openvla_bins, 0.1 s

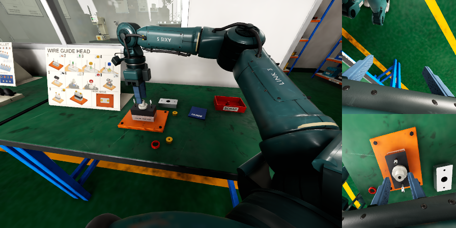R -120 -67 465, 0 80 60, 15 -59 79, 39. L -452 121 15, 0 80 60, -88 28 -38, 110. Base. Head -28 37. Camera 346, 0 -80 -60

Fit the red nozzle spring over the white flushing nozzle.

132 132 120 128 128 128 113 128 128 128 128 128 128 255 128 128 128 128 128
